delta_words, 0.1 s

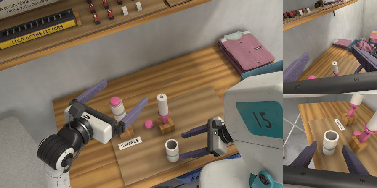R 23 986 526, -80 59 12, 14 0 99, 76. L -141 617 507, 49 29 82, 85 5 -53, 128. Camera 1095, -11 77 62, 99 14 0

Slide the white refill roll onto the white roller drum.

R left 15 down 10 away 3 L right 0
